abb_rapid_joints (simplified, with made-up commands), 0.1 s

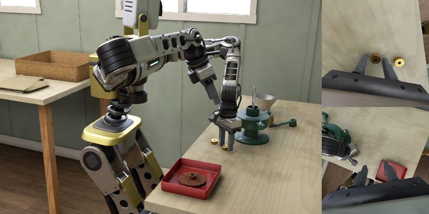R joints 129 55 -104 130 101 -72 -135, 379 -141 1064, 36 21 -91, 50 -86 0, 46. L joints 96 19 -116 102 91 -65 131, 392 45 819, 0 1 -100, -75 66 0, 42. Torso joints 374. Base. Camera 637 -1287 1425, -34 88 -32, 93 36 0
T_ROB_R: MoveAbsJ [128.8,55.0,-103.8,129.9,101.2,-72.1,-135.4], v10, fine, tool0;
T_ROB_R: g_MoveTo 45.8;
T_ROB_L: MoveAbsJ [96.1,18.6,-116.2,102.3,90.5,-65.4,130.8], v10, fine, tool0;
T_ROB_L: g_MoveTo 41.9;
Set_torso [373.6];
Set_base [0.0,0.0,0.0];

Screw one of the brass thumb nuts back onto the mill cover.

T_ROB_L: MoveAbsJ [96.1,18.6,-116.2,102.5,90.5,-65.4,131.0], v10, fine, tool0;
T_ROB_L: g_MoveTo 13.9;
Set_base [-0.1,0.0,0.0];
